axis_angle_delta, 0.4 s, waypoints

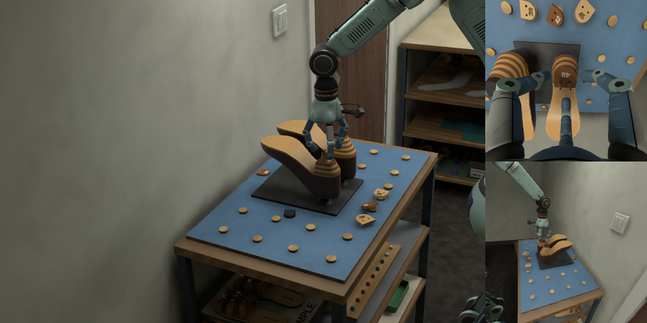R 454 139 193, -2 1 -100, 45 89 0, 56, tips 0 -36 146, 31 18 146, -31 18 146. Base. Camera -188 1582 1001, 47 -75 -47, -86 -50 -7

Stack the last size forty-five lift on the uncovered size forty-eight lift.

position: -2.3 0.8 1.5; rotation: 0.00 -0.03 1.00 34.1; gripper: 5.8; thumb: 0.0 -0.1 0.0; index: 0.1 0.1 0.0; middle: -0.1 0.1 0.0
base: 0.0 0.0 0.0
